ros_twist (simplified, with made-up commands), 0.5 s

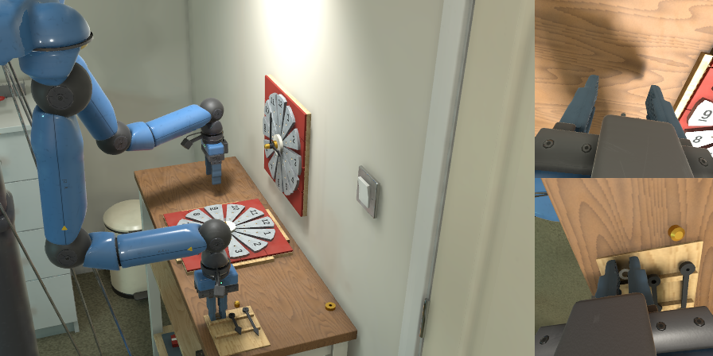R 365 -257 17, 0 0 -100, 100 0 0, 15. L 526 348 61, 0 0 -100, 0 -100 0, 59. Base. Camera 23 -1550 1106, 30 83 -47, 94 -33 1

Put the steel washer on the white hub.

right_twist: {linear: {x: 0.014, y: 0.043, z: 0.103}, angular: {x: 0.00, y: 0.00, z: 0.00}}
right_gripper: {position: 0.007}
left_twist: {linear: {x: 0.000, y: 0.000, z: 0.000}, angular: {x: 0.00, y: 0.00, z: 0.00}}
left_gripper: {position: 0.059}
cmd_vel: {linear: {x: 0.000, y: 0.000}, angular: {z: 0.000}}
